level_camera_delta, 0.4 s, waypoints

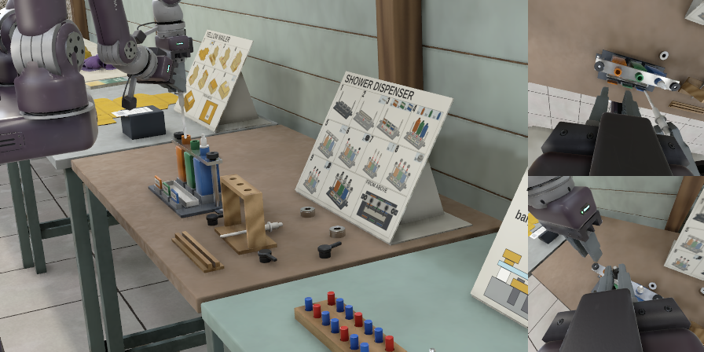R -220 339 1945, 42 50 76, 88 0 -48, 12. L -233 364 2047, 1 100 0, 47 0 -89, 28. Base. Camera 615, -2 28 96, 100 7 0

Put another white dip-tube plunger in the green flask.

R516514528501500500489 L500500500500500500500 B500500500
